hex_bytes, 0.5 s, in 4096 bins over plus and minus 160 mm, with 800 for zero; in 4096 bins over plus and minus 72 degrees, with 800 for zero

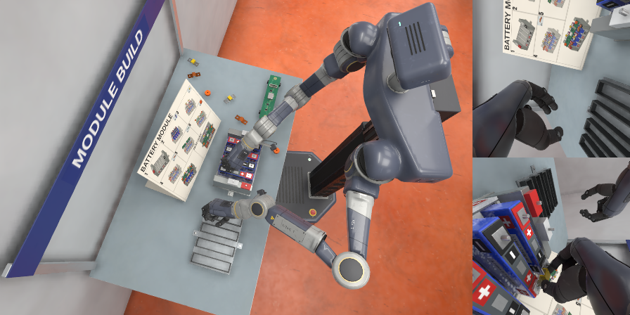R 12 1120 374, -61 77 16, -24 0 -97, 5, tips 15 33 124, 15 60 126, 7 44 65, -10 42 58, -22 41 53. L -29 1073 133, -36 80 -48, 80 0 -60, 29, tips 15 -25 124, 23 -68 125, 6 -69 125, -10 -40 66, -22 -39 60. Base. Camera 1244, 5 94 33, 100 -5 0

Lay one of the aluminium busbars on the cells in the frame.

800800800800800800D3E80178A7FE7F287C7F58017FA8358027EE8368017F281D800800800800800800B1C800800800800800800800800800800800800800800800800800800
